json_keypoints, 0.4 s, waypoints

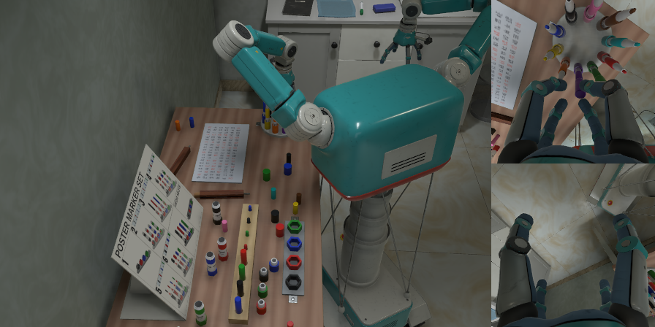R 341 -320 226, 0 0 -100, 31 95 0, 126, tips 0 -73 123, 72 0 123, 0 72 123, -72 0 123. L 391 165 173, 4 1 -100, 68 -73 2, 28, tips 0 21 123, 21 0 123, 0 -21 123, -20 0 122. Base. Camera -950 879 1259, 68 -28 -68, -41 -91 -4
{"right": {"points": [340.5, -320.2, 345.6, 318.5, -389.5, 225.4, 363.7, -250.5, 225.8], "thumb": [0.0, -72.6, 123.2], "index": [72.4, 0.0, 123.3], "middle": [0.0, 72.4, 123.3], "ring": [-72.4, 0.0, 123.3]}, "left": {"points": [386.5, 163.4, 292.6, 407.2, 147.0, 173.1, 374.3, 182.5, 172.4], "thumb": [0.0, 21.0, 122.7], "index": [20.6, 0.0, 123.3], "middle": [0.0, -20.9, 123.1], "ring": [-20.4, 0.0, 122.4]}, "base": [0.0, 0.0, 0.000]}

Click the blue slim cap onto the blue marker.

{"right": {"points": [340.8, -319.8, 345.2, 318.7, -389.2, 225.0, 363.8, -250.2, 225.3]}, "left": {"points": [469.7, 282.5, 303.3, 489.6, 264.3, 183.5, 454.8, 302.1, 183.0], "thumb": [0.0, 21.8, 122.7], "index": [22.5, 0.0, 123.4], "middle": [0.0, -22.9, 123.2], "ring": [-22.0, 0.0, 122.5]}, "base": [0.2, 0.0, 0.000]}
